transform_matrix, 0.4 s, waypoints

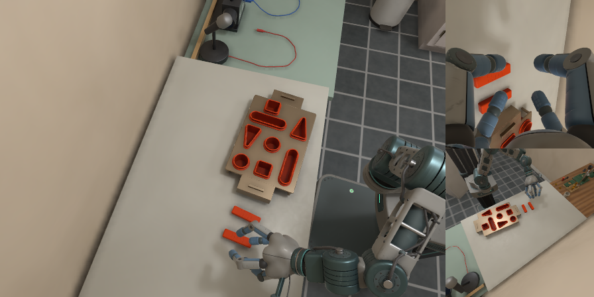R 556 404 110, 74 -3 -67, 44 -74 52, 57, tips 0 -38 157, 38 0 157, 0 38 157, -39 0 157. Base. Camera 584 532 961, 12 -41 -91, -95 -32 1
matrix: 0.512 0.440 0.738 0.556 0.677 -0.735 -0.031 0.404 0.529 0.516 -0.674 0.110; gripper: 0.057; thumb: 0.000 -0.038 0.157; index: 0.038 0.000 0.157; middle: 0.000 0.038 0.157; ring: -0.039 0.000 0.157
base: 0.000 0.000 0.000

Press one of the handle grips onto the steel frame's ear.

matrix: 0.476 0.394 0.787 0.553 0.684 -0.728 -0.050 0.403 0.553 0.562 -0.616 0.097; gripper: 0.059; thumb: 0.000 -0.039 0.158; index: 0.038 0.000 0.158; middle: 0.000 0.039 0.158; ring: -0.040 0.000 0.158
base: 0.000 0.000 -0.001
